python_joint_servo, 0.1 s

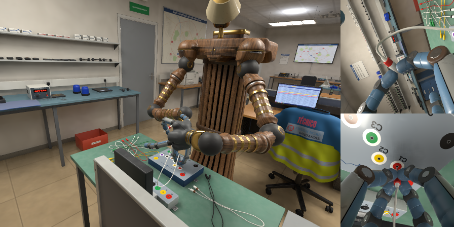R joints 22 38 -86 110 31 -99 1, 518 117 87, 18 12 -98, 25 96 16, 6, tips 0 -13 178, 13 0 178, 0 12 178, -12 0 178. L joints 52 50 -67 82 124 -88 -51, 670 136 335, -22 -95 -21, -40 28 -87, 5, tips 0 12 162, 114 0 177, -1 -13 163, -114 0 177. Torso joints 398. Base. Camera 1219 665 661, -70 -65 -30, -69 72 5
right.servo_j([0.380, 0.656, -1.494, 1.927, 0.541, -1.736, 0.011])
right.gripper.move(0.006)
right.move_thumb(0.000, -0.013, 0.178)
right.move_index(0.013, 0.000, 0.178)
right.move_middle(0.000, 0.012, 0.178)
right.move_ring(-0.012, 0.000, 0.178)
left.servo_j([0.909, 0.873, -1.178, 1.437, 2.158, -1.542, -0.892])
left.gripper.move(0.005)
left.move_thumb(0.000, 0.012, 0.162)
left.move_index(0.114, 0.000, 0.177)
left.move_middle(-0.001, -0.013, 0.163)
left.move_ring(-0.114, 0.000, 0.177)
torso.move(0.398)
base.move(0.000, 0.000, 0.000)

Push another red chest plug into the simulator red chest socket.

right.servo_j([0.373, 0.656, -1.489, 1.910, 0.547, -1.732, 0.007])
right.gripper.move(0.000)
right.move_thumb(0.001, 0.010, 0.161)
right.move_index(-0.022, -0.003, 0.152)
right.move_middle(0.000, -0.018, 0.156)
right.move_ring(0.020, 0.002, 0.155)
left.gripper.move(0.000)
left.move_thumb(0.000, 0.006, 0.157)
left.move_middle(-0.001, -0.003, 0.155)
